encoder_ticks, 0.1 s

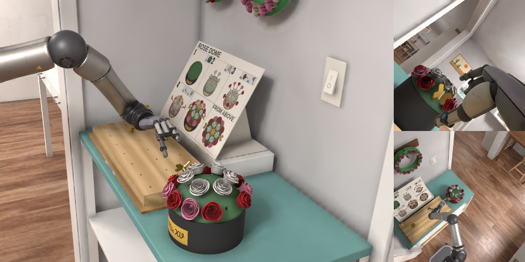R joints 115 31 23 92 -128 -102 142, 533 -395 998, 12 -75 -65, 11 -65 76, 54, tips 13 -6 104, 13 85 105, 5 37 62, -8 34 56. Torso joints 798. Base. Camera 90 -1396 1503, 42 82 -39, 89 -45 3
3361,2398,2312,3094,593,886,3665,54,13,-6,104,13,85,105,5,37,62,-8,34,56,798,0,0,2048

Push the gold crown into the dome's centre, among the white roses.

3404,2400,2366,3151,635,905,3596,45,13,0,105,13,79,106,5,37,62,-8,34,55,798,0,0,2048
